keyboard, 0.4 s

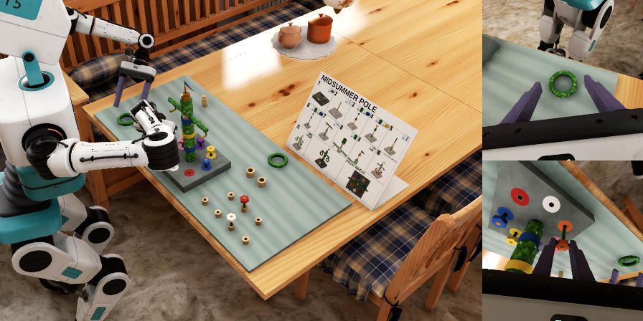R -242 1246 1448, 20 86 46, -93 2 37, 29. L -428 1290 1706, -26 70 -66, -93 0 36, 91. Base. Camera 1351, 0 68 74, 100 0 0

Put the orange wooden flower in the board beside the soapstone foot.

R> d1 f28 x5
